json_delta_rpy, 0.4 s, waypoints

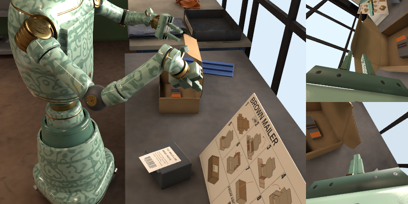R 670 -161 183, 49 46 -74, 85 -8 51, 0. L 537 170 246, 80 -58 -14, -24 -10 -97, 29. Base. Camera 736 -1193 794, -19 81 -55, 97 23 0

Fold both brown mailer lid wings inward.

{"right": {"position": {"x": 36.8, "y": 17.2, "z": -18.8}, "rotation": {"roll": 4.5, "pitch": -4.0, "yaw": -2.1}}, "left": {"position": {"x": -1.8, "y": 54.6, "z": -17.2}, "rotation": {"roll": -7.2, "pitch": 25.2, "yaw": 18.2}, "grip": 0.09}, "base": {"forward": -0.1, "left": 0.0, "turn_left": 0.0}}
